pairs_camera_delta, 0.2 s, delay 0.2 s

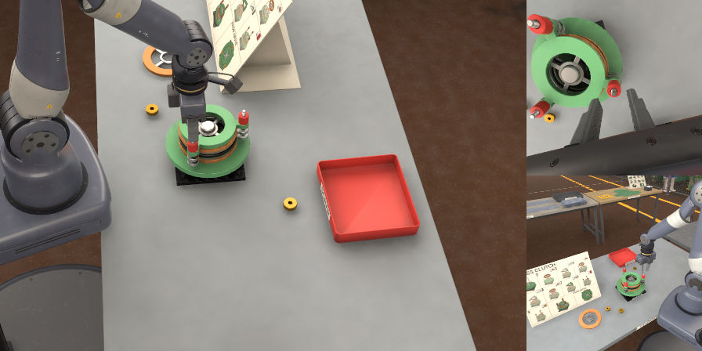R -143 -96 1770, -4 64 77, 14 76 -63, 35. Base. Camera 2277, 5 -64 -77

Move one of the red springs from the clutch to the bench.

position x=+0 y=+5 z=+6 rotation rx=+0.2 ry=+0.0 rz=+0.0 | base forward=+0 left=+0 turn_left=+0.0
